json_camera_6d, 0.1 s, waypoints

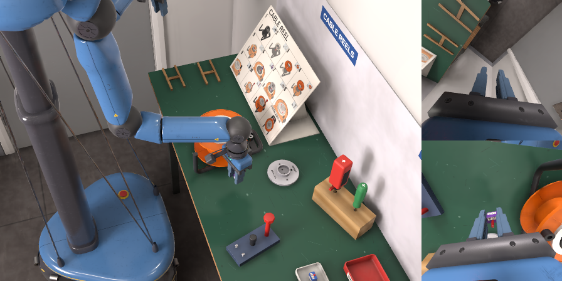R 79 112 1750, 1 64 77, -55 -64 54, 23. L -187 -490 2093, 10 54 83, -77 -49 41, 24. Base. Camera 1496, 0 -64 -77
{"right": {"position": [0.079, 0.112, 1.750], "rotation": [-0.834, 0.426, -0.351, -0.552, -0.637, 0.538], "gripper": 0.023}, "left": {"position": [-0.187, -0.490, 2.093], "rotation": [-0.636, 0.678, -0.369, -0.766, -0.495, 0.411], "gripper": 0.024}, "base": [0.000, 0.000, 0.000]}

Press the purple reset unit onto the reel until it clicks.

{"right": {"position": [0.071, 0.039, 1.740], "rotation": [-0.852, 0.403, -0.334, -0.524, -0.652, 0.548], "gripper": 0.000}, "left": {"position": [-0.188, -0.490, 2.093], "rotation": [-0.636, 0.678, -0.369, -0.766, -0.495, 0.412], "gripper": 0.024}, "base": [0.001, 0.000, 0.000]}
